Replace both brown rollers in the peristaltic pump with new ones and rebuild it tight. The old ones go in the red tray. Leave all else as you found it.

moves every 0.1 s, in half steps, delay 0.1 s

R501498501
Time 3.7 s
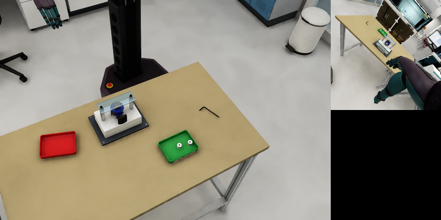C552 R390736562500600500564500423096t515488623i521606624m504606625r487607622l472604602e426636628

B501497499
B503490495
B507479490
R500502497 B511468485
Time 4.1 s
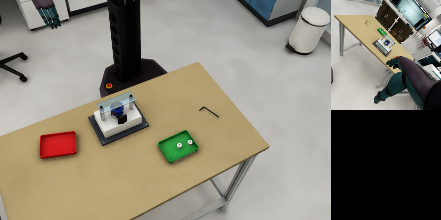C552 R387735561500600500562500422096t515488623i521606624m504606625r487607622l472604602e423636625

B513458481
B515451477
B517445474
B519441472
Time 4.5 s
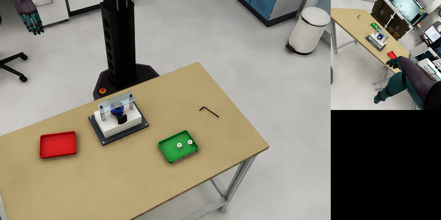C552 R364736547500600500556500417096t515488623i521606624m504606625r487607622l472604602e408636611

B519438471
B519436470
B519437471
B519441472
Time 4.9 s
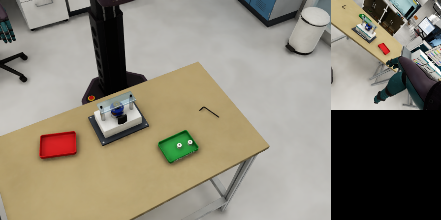C552 R341736535500600500550500413096t515488623i521606624m504606625r487607622l472604602e387636594

B517446474
B515452477
B513459481
B510468485
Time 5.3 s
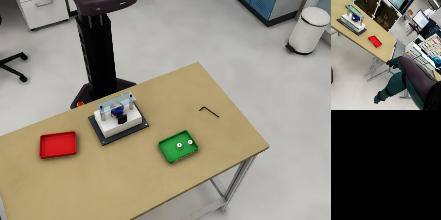C552 R318736525500600500543500410096t515488623i521606624m504606625r487607622l472604602e370635582

B507478490
B504489495
hold
hold
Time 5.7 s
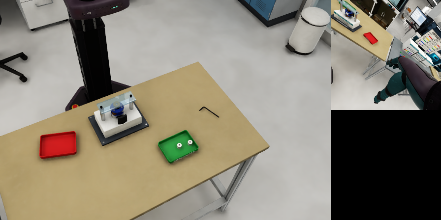C552 R313736524500600500542500409096t515488623i521606624m504606625r487607622l472604602e365635578

hold
hold
hold
hold
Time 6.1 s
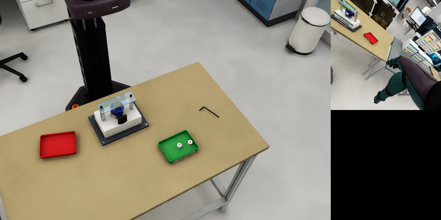C552 R313736524500600500542500409096t515488623i521606624m504606625r487607622l472604602e365636578

hold
hold
Rm500498500
Ri498500500m500481499r500489501l500498501
Ri496500500m500456485r500458494l502476507
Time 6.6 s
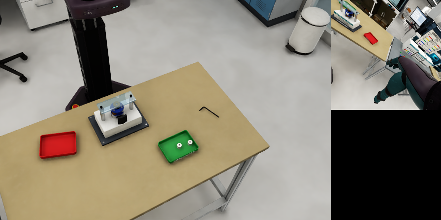C552 R313736524500600500542500409096t515488623i521606624m504600625r488604622l472604603e365636578

Ri495500500m502446462r502437467l506446496
Rm502461457r503452448l507440467
Ri498500500m502485471l504464455
Rm501496488l501491467
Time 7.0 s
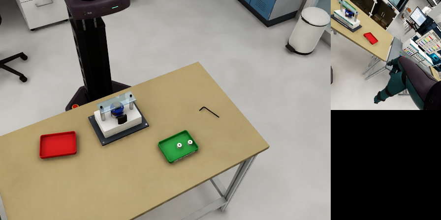C552 R313736524500600500542500409071t515488623i516604624m506544581r490540574l479537575e365636578

Rm500499494l500501488
Rt500501500i500499500m500500496r500501495l501501494
R513496493t500512501i500489501
R532488482t500515501i500487501r500500497e523480480
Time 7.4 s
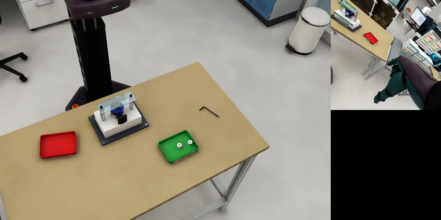C552 R314736524500600500542500409065t515492624i515601625m506544575r490540567l479539560e365635578

R561478464t500513498i500485494e542464472
R588468449t500511492i500486486
R612460436t501512484i501488484
R630454429t500510486i501490490
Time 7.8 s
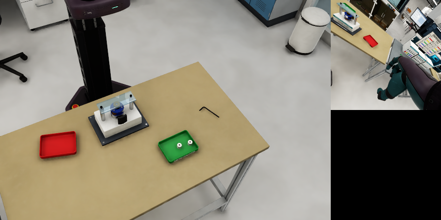C552 R325732517500600500541500409036t516511616i516579612m506544575r490540566l479539559e373629574

R641454426t500511491i501490496
R647456426t501511496i501491499
R648458430t502510499
R648458436t501509499i500495500
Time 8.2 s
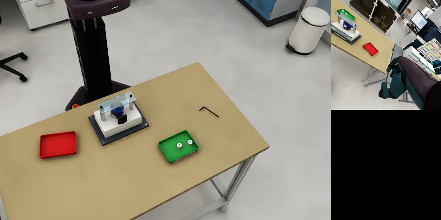C552 R348725504500600500542500409017t517524607i517569608m506544575r490540566l479539559e387619572

R648460442t500502500i501496499m500500499
R650462443500502500500t500509495i503485493m500500497r500501498l500501498
R651466447500516500500t500499500i500498500m500499500r499500500l500501500
R653470451500538500500t500500501i499502502m500500501r500500501l500500501
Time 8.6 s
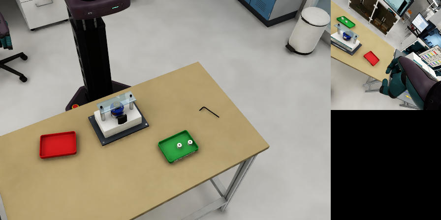C552 R372718495500600501540501408004t517532604i519558604m506543573r490540565l479539558e401613573

R644472460499554499500
R629478470499560499500
R613482477500562500500
R595486481500556500500i500501500
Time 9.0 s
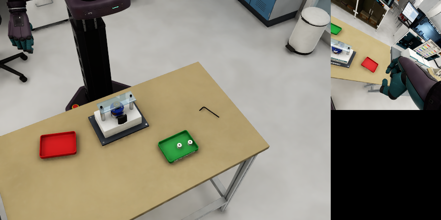C552 R393715489500600501510501400009t517530606i518563607m506544574r490540566l479539560e417608577

R578488484497548500500
R561488487497542500500
R552490490497538500500
R551492491499536499500
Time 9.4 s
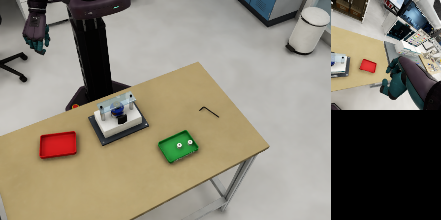C552 R405713487500600501485501401009t517530606i518564607m506544574r490540566l479539560e425607580

R551492491499536499500
R551494491499536499500
R555494493500540500500
R558494493500546500500
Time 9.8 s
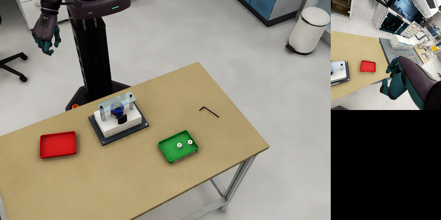C552 R413713485501600501465501406009t517530606i518564607m506544574r490540566l479539560e430606581

R561492493499548501500
R561492493499550501500e530502484
R578492493499562501500
R603494493499580501500
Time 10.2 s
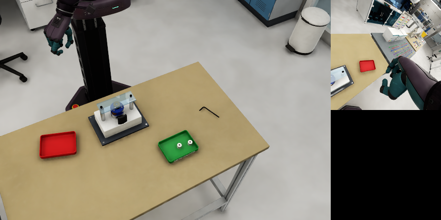C552 R424712484501600501441501419009t517530606i518564607m506544574r490540566l479539560e434607579

R630494494499596501500
R644496497499604501500
R654498504500604500500
R656502511500600500500
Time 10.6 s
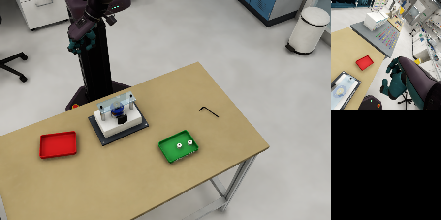C552 R445711483500600499408500462009t517530606i518564607m506544574r490540566l479539560e447611567

R651506515501590499500
R643508521501578499500
R622510519503562497500
R596508517503544497500
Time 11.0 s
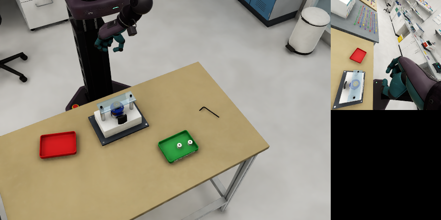C552 R469712485499600499400499507009t517530606i518564607m506544574r490540566l479539560e461619557

R562506511503528497500
R533504507
hold
hold
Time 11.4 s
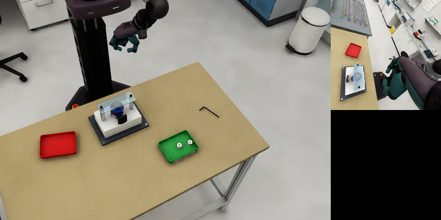C552 R477713487500600500402500519009t517530606i518564607m506544574r490540566l479539560e466623554

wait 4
R494498503
hold
hold
R496498501
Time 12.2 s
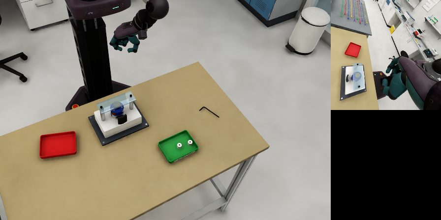C552 R477712487500600500402500519009t517530606i518564607m506544574r490540566l479539560e466622554

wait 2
B501501500
B508507500
B519516500
B525521500
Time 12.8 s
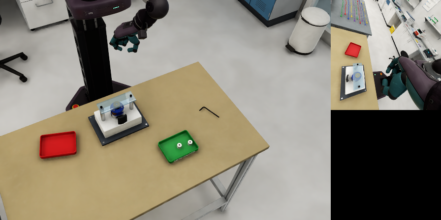C552 R478712486500600500402500519009t517530606i518564607m506544574r490540566l479539560e470623552

B523519500
B512510500
hold
hold
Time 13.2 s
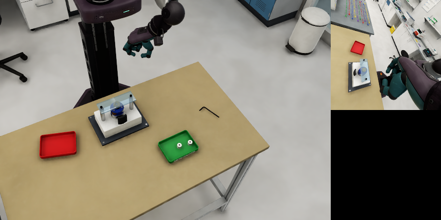C552 R490713481500600500402499519009t517530606i518564607m506544574r490540566l479539560e477622549

hold
hold
hold
hold
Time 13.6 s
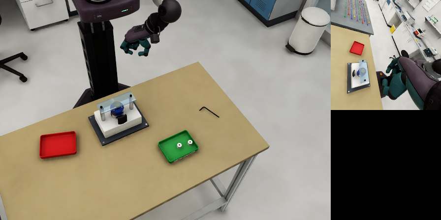C552 R488712481500600500402500519009t517530606i518564607m506544574r490540566l479539560e477623549

hold
hold
hold
hold
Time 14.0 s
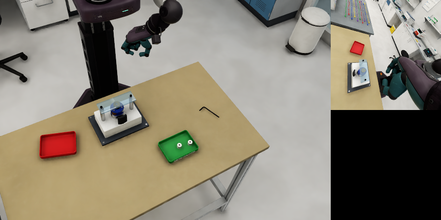C552 R488712481500600500402500519009t517530606i518564607m506544574r490540566l479539560e477622549

R484500501500502500500
R472500500500504500500
R463500500500506500500
R463500500500506500500
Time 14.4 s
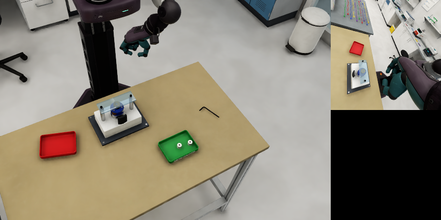C552 R485713481500600500402500520009t517530606i518564607m506544574r490540566l479539560e476622549

R475500500
R484500501
hold
hold
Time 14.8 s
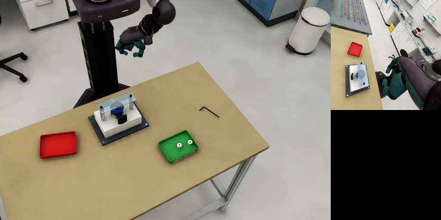C552 R482713481500600500402500522009t517530606i518564607m506544574r490540566l479539560e475621549

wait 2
R497504500
R497512500e499516499
R497526500e499528499
R497538503e500542500
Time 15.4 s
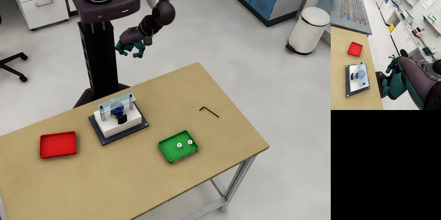C552 R482715481500600500402500522009t517530606i518564607m506544574r490540566l479539560e475623549

R497550503e501550499
R497562503e503556497
R496564501e503558497
R497560500e503558497
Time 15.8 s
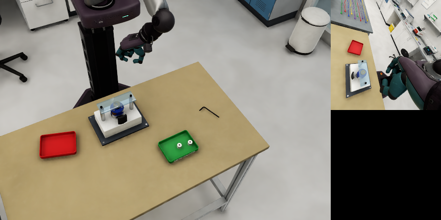C552 R482724481500600500402500522009t517530606i518564607m506544574r490540566l479539560e475632548

R497556500e501556499
R499554501e501556499
R497552503e500554500
R496554501e500554500
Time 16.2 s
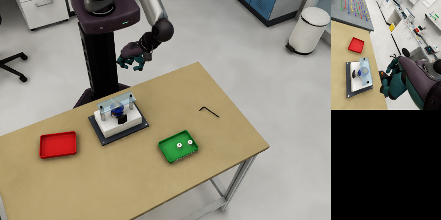C552 R482733481500600500402500522009t517530606i518564607m506544574r490540566l479539560e475641548

R496552501e500554500
R496550501e500554500
R497552500e500556500
R499554501e500556500
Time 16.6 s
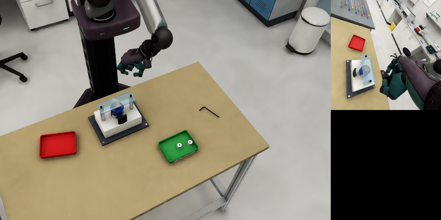C552 R482742481500600500402500522009t517530606i518564607m506544574r490540566l479539560e475649548

R499554501e500556500
R499554501e500556500
R496554501e500556500
R496556501e500556500
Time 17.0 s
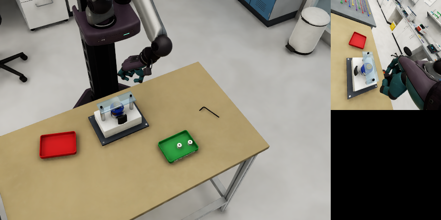C552 R482751481500600500402500522009t517530606i518564607m506544574r490540566l479539560e475658548

R496552501e500556500
R499554501e500556500
R499554501e500556500
R499554501e501556499
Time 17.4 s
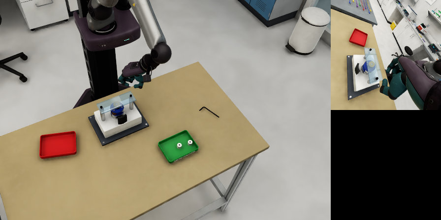C552 R482760481500600500402500522009t517530606i518564607m506544574r490540566l479539560e475667548

R497550500e500554500
R497542500e497552503
R497530500e497542503
R496518501
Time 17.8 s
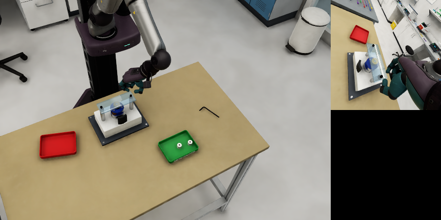C552 R482767481500600500402500522009t517530606i518564607m506544574r490540566l479539560e475676549

hold
hold
hold
R499500501
hold
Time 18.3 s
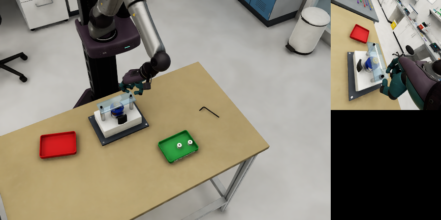C552 R482768481500600500402500522009t517530606i518564607m506544574r490540566l479539560e475677549

hold
R499500501
R497504500
R497506500
R497508500
R497508500
R497510500
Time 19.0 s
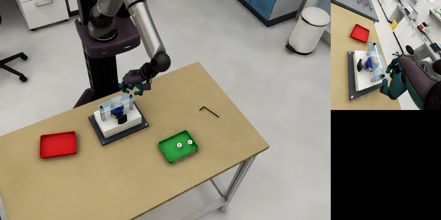C552 R482769481500600500402500522009t517530606i518564607m506544574r490540566l479539560e475677548

R497512500
R497512500
R497512503
R497510503
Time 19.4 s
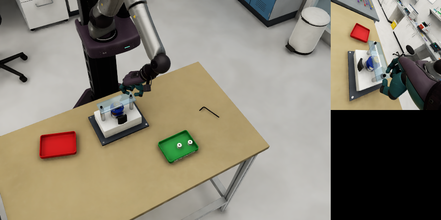C552 R482771481500600500402500522009t517530606i518564607m506544574r490540566l479539560e476678548

R499510501
R497510500
R497510500
R497512500
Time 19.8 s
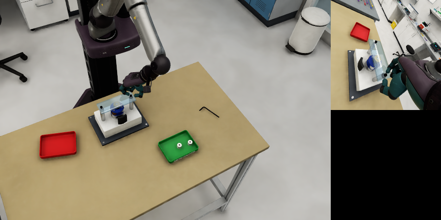C552 R482773481500600500402500522009t517530606i518564607m506544574r490540566l479539560e476678547

R499512501
R499498501i500500501
Ri500500502
Ri499500502
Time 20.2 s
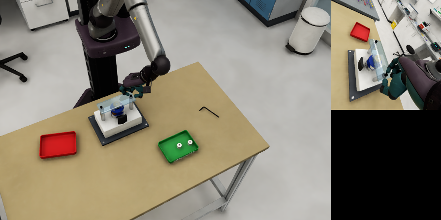C552 R482773481500600500403500522009t517530606i518564607m506544574r490540566l479539560e477678547

hold
hold
hold
R499500501499528499500i499501501
R499498501499558499500
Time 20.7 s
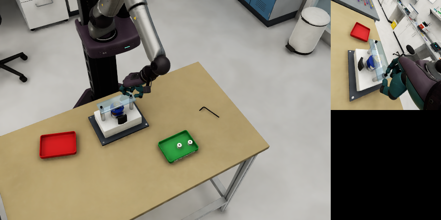C552 R482773481500600500404500529009t517530606i518564608m506544574r490540566l479539560e477678547

R500498500500580500500
R500498500501584499500t500505500i500495500
R500498500501562499500i501495500
Ri501494500
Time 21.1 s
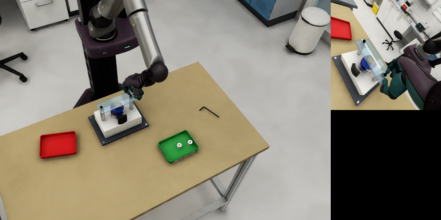C552 R482773481500600500422500563004t517534606i518561608m506543574r490540566l479539560e478683541

Ri500500499
R499500501500504500500i500501499
Rt501502500
Rt500502500
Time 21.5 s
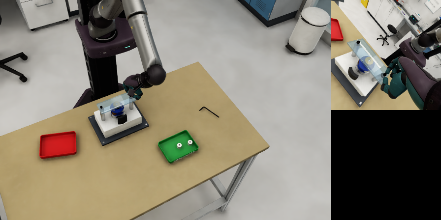C552 R482773481500600500426500567002t517536606i518562608m506544574r490540566l479539560e478684540

R497498500t500503500
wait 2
Rt500501500
hold
Rt500501500
Rt500497500
Rt500499499i500497499m500500499r500500499l500500499
Rt501503497i501494497m500500497r500500497l500500497
Rt501508495i501491495m500500497l501500497
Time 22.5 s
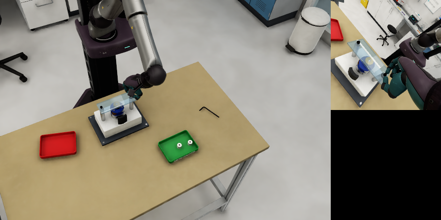C552 R482772481500600500426500567000t517538606i518561608m506544573r490540566l479539559e478684540

Rt501506496m500500497r500500497l501501497
Rt501505498m500500497r500500497l501501497
Rm500500497r500500497
R497498500500492500500i501492497m500500497r500500497l500500498
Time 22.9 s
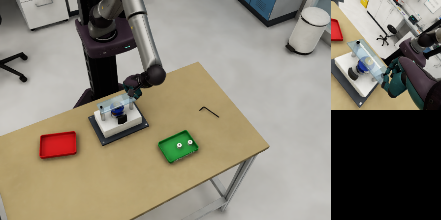C552 R482772481500600500426500567000t518541604i518560607m506544569r490540562l479540555e478684540

R497500500500452500500m500500497r500500497l500500498
R496500501499408499500i502491496m500500497l500500498
R494500500499372499500t501506497m500500497r499501498l500501498
R494500497500354500500e458440577
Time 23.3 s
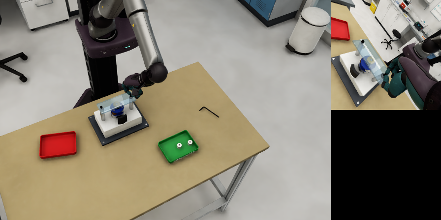C552 R482772481500600500410500544000t518541604i518560607m506544565r491540558l479540552e477679546

R496500496500348500500t501506497m500501498r500501498
R497500494499344501500r500501499l500501499
R497498494499344501500
R499498496499344501500
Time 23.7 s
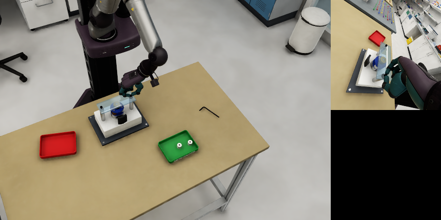C552 R481772481501600500407501463000t516540605i519559608m506545563r490541557l478542551e467670559

R499500496500344500500r500501499
R500500497500350500500
R501500496497372500500
R501500496497400500500
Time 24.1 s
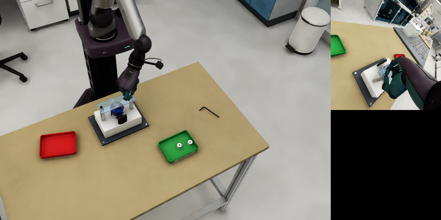C552 R481772481500600502465502406000t516538606i519557607m506545563r490542556l478542551e454664568

R501500496497420500500t504510495i500494497r499501500
R501500496499430499500
R501500496499434499500
R503500494499438499500
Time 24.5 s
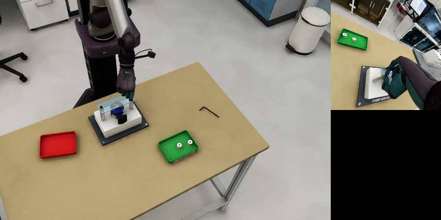C552 R481772481500600501511501401000t516537606i518557607m506545563r490543556l478542551e447663569

R503500494497440500500
R503500494497440500500e436506468
R503500494499440499500
R504500493499440499500e431514459
